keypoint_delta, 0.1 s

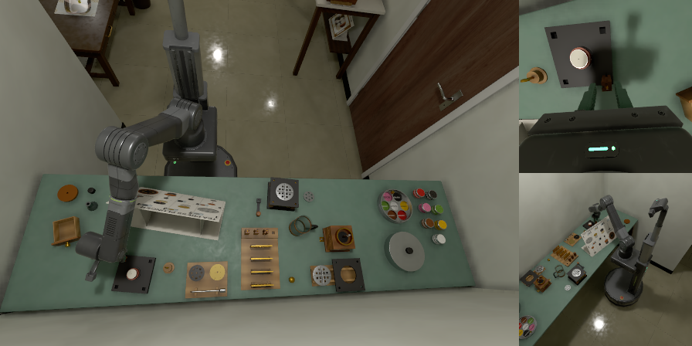R -422 1107 44, -1 99 -14, -100 0 8, 34. Base. Camera 2003, 13 92 37, 99 -14 0

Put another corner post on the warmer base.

R517481500500500501500500501
